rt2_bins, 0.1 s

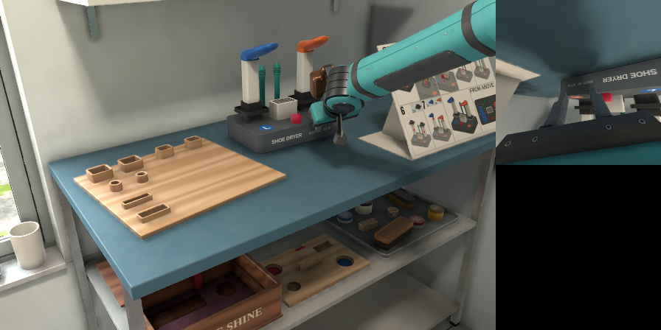R 680 -158 76, 62 -47 -63, 49 86 -16, 40. Camera -53 698 471, 71 -57 -41, -64 -77 -3

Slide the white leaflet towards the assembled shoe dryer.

0 124 125 132 122 126 116 163
